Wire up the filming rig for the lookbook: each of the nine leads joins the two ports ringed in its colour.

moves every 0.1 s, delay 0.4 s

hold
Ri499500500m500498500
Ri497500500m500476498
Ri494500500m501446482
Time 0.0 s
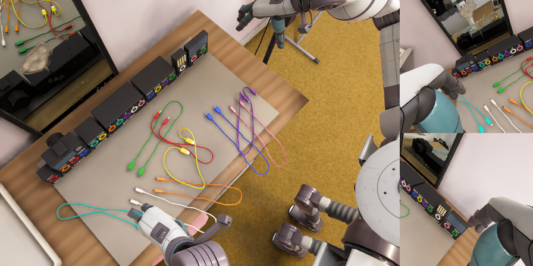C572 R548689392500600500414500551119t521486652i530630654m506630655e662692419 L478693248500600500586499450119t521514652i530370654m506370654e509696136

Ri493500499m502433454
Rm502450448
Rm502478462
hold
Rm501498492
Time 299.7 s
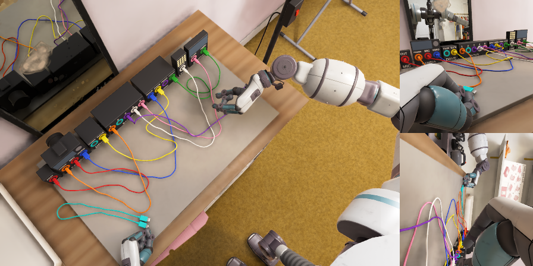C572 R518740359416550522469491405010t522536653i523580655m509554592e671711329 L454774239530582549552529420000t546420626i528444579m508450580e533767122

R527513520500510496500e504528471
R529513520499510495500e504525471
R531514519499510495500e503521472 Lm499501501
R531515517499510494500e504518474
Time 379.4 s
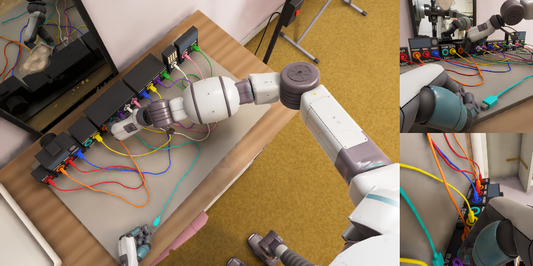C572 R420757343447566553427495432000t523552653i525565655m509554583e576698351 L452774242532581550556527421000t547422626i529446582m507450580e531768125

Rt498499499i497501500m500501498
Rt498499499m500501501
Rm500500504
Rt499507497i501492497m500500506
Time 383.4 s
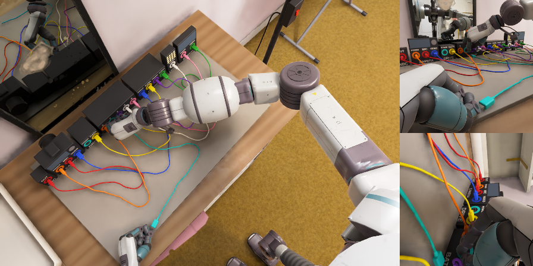C572 R420757344447565554427495432000t517553647i532555652m509555583e576698351 L452774242532581550556527421000t547422626i530447581m508450580e531768125

Rt505494502i503507504m500501497
Rt504488504i502513506m500501497
Rt503485505i500516507m500501498
Rm500500503
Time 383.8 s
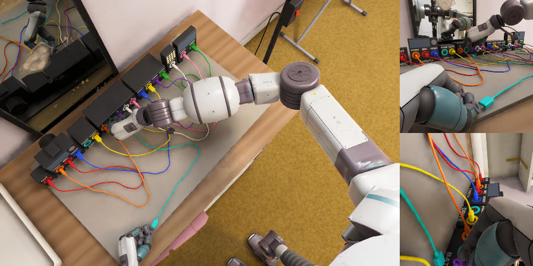C572 R420757344446565553427495432000t513557645i528550649m509555579e576698351 L452774242532581550556527421000t547422626i530447581m508450580e531768125

Rt502495502i500504502m500499506
Rt502513496i502484493m500499507
Rt505526489i504470484m500499503
Rt505529488i502471483m500500499
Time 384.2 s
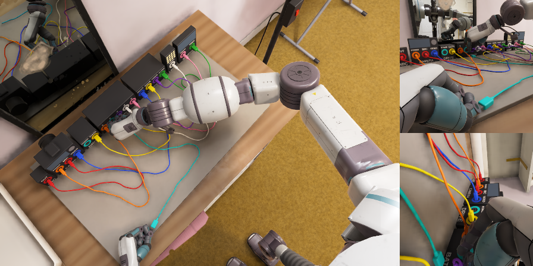C572 R420757344446565553427495432000t517546649i530565656m509556577e576698351 L452774242532581550556527421000t547422626i530447581m508450580e531768125

Rt506520492i502483490m500500496
Rt507509497i503493497
Rt505499501i503505504m500500497
Rt505493503i503510505m500501497
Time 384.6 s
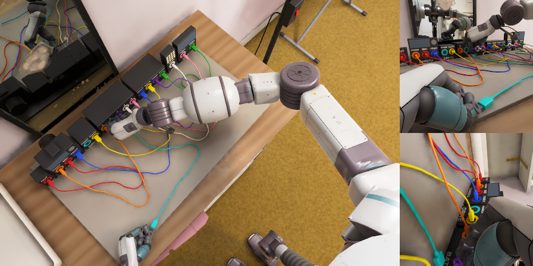C572 R420757344447565553427495432000t513556646i528549649m509555582e576698351 L452774242531581550556527421000t547422626i530447581m508450580e531768125

Rt504489505i503515507m500501497
Rt503488505i501515506m500501500
Rm500500504
Rt502492502m500499506 Lm501501498
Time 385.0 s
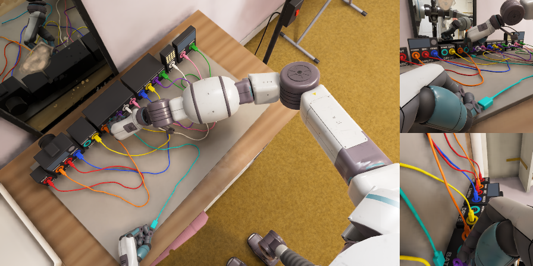C572 R420757344446565554427495432000t514557646i530549650m509555578e576698351 L452774242532581550556527421000t547422626i530447581m508450580e531768125

Rt501503499i500495498m500499506
Rt503518494i500478491
Rt506530488i504468484m500500501
Rt505526489i506473486m500500496
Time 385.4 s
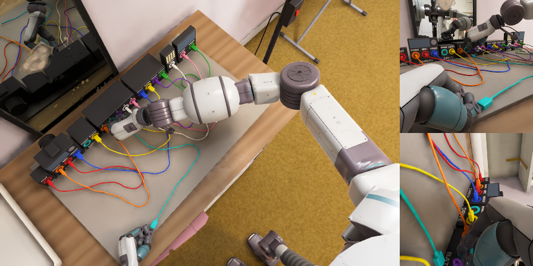C572 R420757344446565553427495432000t517547650i531564655m509555580e576698351 L452774242532581550556527421000t547422626i530447581m508450580e531768125

Rt506519492i507481491m500500496 Lm500502498
Rt505511496i506489496
Rt504504498i505496499m500500497
Rt503496501i503503501m500501497
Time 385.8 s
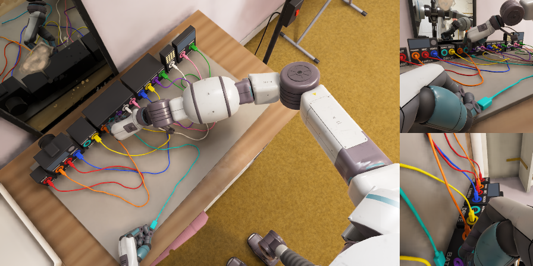C572 R420757344447565553427495432000t514551649i526557653m509555583e576698351 L452774242532581550556527421000t547422626i530447581m508450580e531768125

Rt502490503i497512504 Lm500503498
Rm500500502
Rm500499505
Rt502503499i500497499m500499506
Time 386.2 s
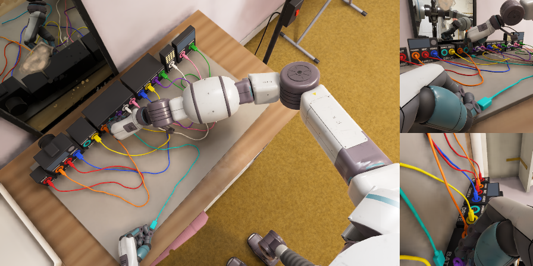C572 R420757344446565554427495432000t516554647i532555652m509555578e576698351 L452774242531581550556527422000t547422626i530447581m508450580e531768125

Rt503518494i500480491
Rt505530487i504469483m500500501
Rt505526489i506474486m500500497
Rt506519493i506483492
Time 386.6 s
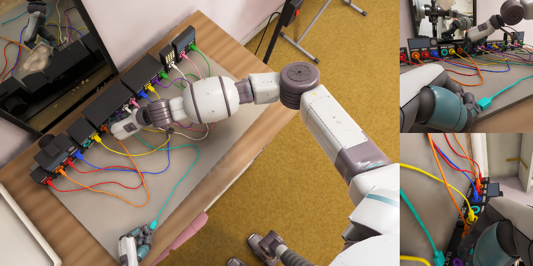C572 R420757344446565553427495432000t518548650i530562655m509555582e576698351 L452774242531581550556527421000t547422626i530447581m508450580e531768125

Rt506510496i506490496m500500496
Rt505503499i505497499m500500497
Rt503496501i503504502m500501497
Rt501491503i496510504
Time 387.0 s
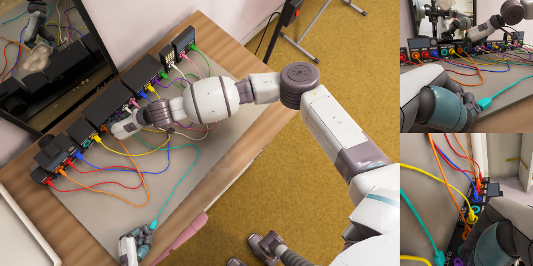C572 R420757344447565553427495432000t514551648i526558653m509555581e576698351 L452774242532581550556527421000t547422626i530447581m508450580e531768125

Rm500501502
Rt502501500i500498500m500499505
Rt503516494i500479490m500499506
Rt505529487i505468483m500500502
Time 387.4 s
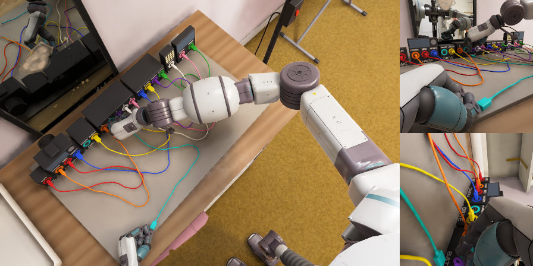C572 R420757344446565553427495432000t517550649i531562655m509555577e576698351 L452774242531581550556527421000t547422626i530447581m508450580e531768125

Rt505527488i506473485m500501498 Lm501502497
Rt506519492i507481491m500500496
Rt505510496i506489495m500500497
Rt504503499i505496499m500501497
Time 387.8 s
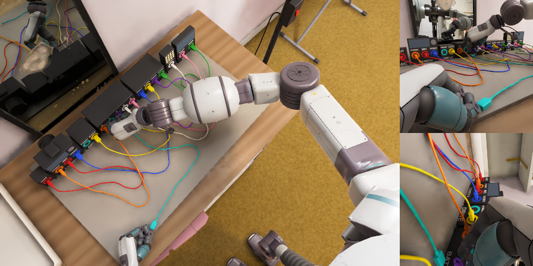C572 R420757344447565553427495432000t515550649i526559653m509555583e576698351 L452774242531581550556527421000t547422626i530447581m508450580e531768125

Rt503496501i503503502m500501497
Rt502489503i497511504m500501498 L501509498
Ri497509503m500499502 L501496498
Rt501496501i499503501m500499505 L501488498m500501498
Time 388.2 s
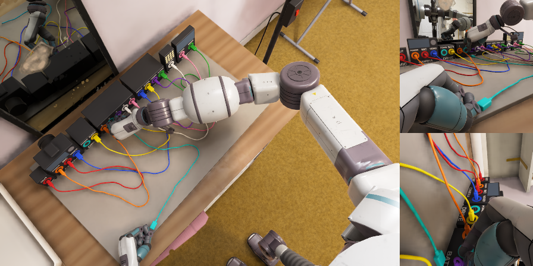C572 R420757344446565553427495432000t516555647i533555652m509555579e576698351 L452774242532581550556527421000t547422626i530447581m508450580e531768125

Rt502512497i501485494m500499506 L500489499
Rt504527490i504470485 Lm499498502
Rt505530487i503469482m500501500 L501500500
Rt506522491i503478488m500500496 Lm500499502
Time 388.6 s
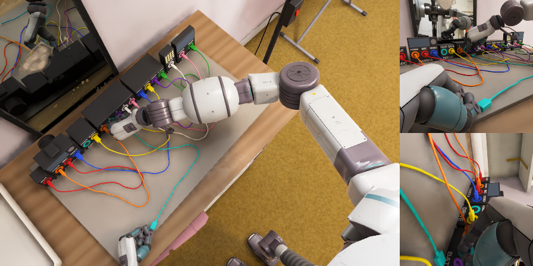C572 R419757343447565553427496432000t518546649i530566656m509555579e576698352 L452771242533580550557526422000t547422626i530447581m508452577e530768125

Rt507514495i505485493
Rt506501500i503502502m500500497
R500500500t503484506i500523509m500500510 L500500500
R500496500t502480505i501526507 L497497500500499500500
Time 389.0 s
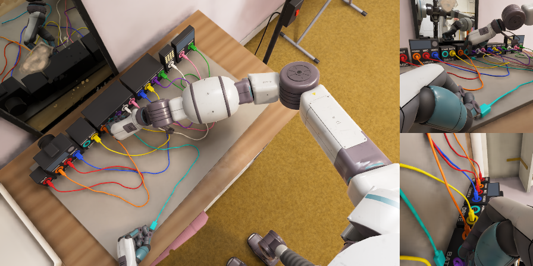C572 R420757344447565554427496432000t513559645i528548648m509556581e576698352 L452770242534579551557526422000t547422626i530447581m507450579e530768125

R500491499t501478505i499526507 L491494499
R502485497501500499500t504481503i498520502m499500506 L483493501500498500500
R505480494t505483502i497515500 L474494506
R514482488500500499500t504488501i497513499 L467496514500499500500
